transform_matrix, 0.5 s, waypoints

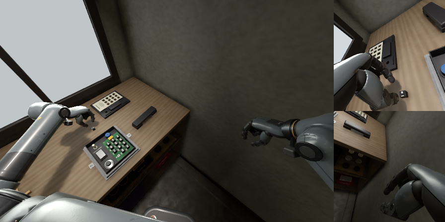R 438 -249 194, 0 0 -100, 82 57 0, 7, tips 17 30 124, 25 63 125, 6 44 75, -13 40 67. L 463 522 66, 0 0 -100, -99 13 0, 11, tips 17 -27 124, 25 -66 125, 6 -44 75, -13 -40 66. Base. Head 11 48. Camera 127 16 641, 65 13 -75, 20 -98 0
right matrix: -0.573 0.820 -0.001 0.438 0.820 0.573 -0.002 -0.249 -0.001 -0.002 -1.000 0.194; gripper: 0.007; thumb: 0.017 0.030 0.124; index: 0.025 0.063 0.125; middle: 0.006 0.044 0.075; ring: -0.013 0.040 0.067
left matrix: -0.127 -0.992 0.004 0.463 -0.992 0.127 0.002 0.522 -0.003 -0.003 -1.000 0.066; gripper: 0.011; thumb: 0.017 -0.027 0.124; index: 0.025 -0.066 0.125; middle: 0.006 -0.044 0.075; ring: -0.013 -0.040 0.066
base: 0.000 0.000 0.000
head: 0.200 0.843

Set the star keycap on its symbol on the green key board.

right matrix: -0.572 0.821 -0.002 0.439 0.821 0.572 -0.002 -0.249 -0.001 -0.003 -1.000 0.194; gripper: 0.008; index: 0.025 0.064 0.125; ring: -0.013 0.040 0.066
left matrix: -0.127 -0.992 0.004 0.463 -0.992 0.127 0.003 0.522 -0.003 -0.003 -1.000 0.022; gripper: 0.012; index: 0.025 -0.066 0.124
